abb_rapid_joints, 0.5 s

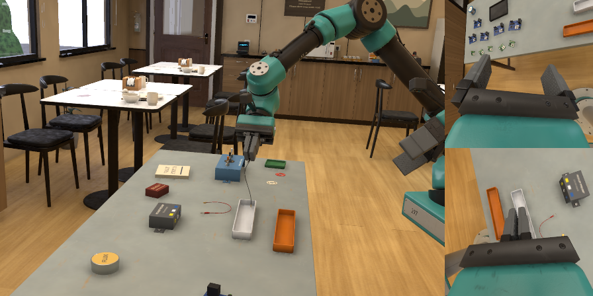R joints -10 40 89 43 34 89, 694 -62 174, 32 70 -64, 91 -42 -2, 4. L joints -2 0 130 60 -14 65, 487 305 271, 82 -1 -57, -37 -77 -52, 94. Camera 972 1107 499, -17 -95 -25, -99 16 5
T_ROB_R: MoveAbsJ [-9.5,39.8,89.3,43.1,34.1,88.7], vmax, fine, tool0;
T_ROB_R: g_MoveTo 3.7;
T_ROB_L: MoveAbsJ [-1.6,0.3,130.2,60.4,-14.2,65.0], vmax, fine, tool0;
T_ROB_L: g_MoveTo 94.0;

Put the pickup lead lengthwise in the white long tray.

T_ROB_R: MoveAbsJ [-14.0,49.3,82.4,34.9,34.0,94.2], vmax, fine, tool0;
T_ROB_R: g_MoveTo 0.3;
T_ROB_L: MoveAbsJ [-1.6,0.3,130.2,60.3,-14.1,65.0], vmax, fine, tool0;
